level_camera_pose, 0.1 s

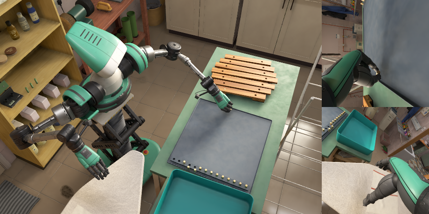R -358 1177 635, 0 100 0, 80 0 -61, 96, tips 15 -12 123, 21 106 124, 4 106 125, -12 107 122, -28 104 102. L 326 1420 1128, 59 80 13, -24 2 97, 1, tips 15 -35 124, 16 -57 126, 7 -44 71, -10 -40 63, -22 -39 57. Base. Camera 1449, -5 77 63, 100 6 0
R411794409500600500580500439096t500500500i500500500m500500500r500500500l500500500 L581855532559580513476502597001t500500500i500500500m500500500r500500500l500500500 B500500500

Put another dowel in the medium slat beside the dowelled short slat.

L581855531545589509474504596000t500497499i500504499
